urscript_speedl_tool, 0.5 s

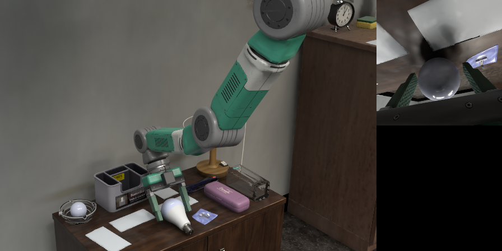R -30 823 1358, 33 80 -49, 83 0 55, 86. Base. Camera 1269, 1 38 93, 100 -1 0

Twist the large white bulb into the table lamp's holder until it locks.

speedl(in_tool([0.000, 0.001, 0.002, 0.00, 0.00, 0.00]), a=5)
rq_move(149)
set_base([0.000, 0.000, 0.000])
